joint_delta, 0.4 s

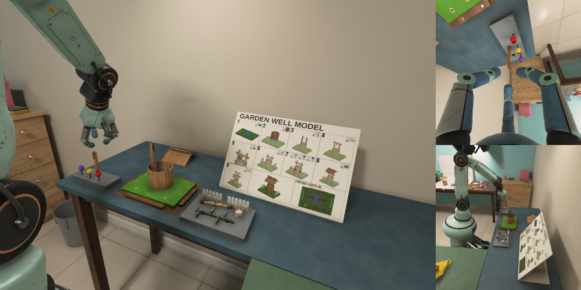R joints -18 -8 128 32 33 -131, 342 203 185, 22 43 -88, -58 78 24, 32, tips 0 -24 146, 21 12 147, -21 12 147. Torso joints 184. Base. Camera -148 -398 454, 87 31 -37, 35 -94 4

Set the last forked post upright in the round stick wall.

R477604423540541335501i500500500m500500500 B500500500
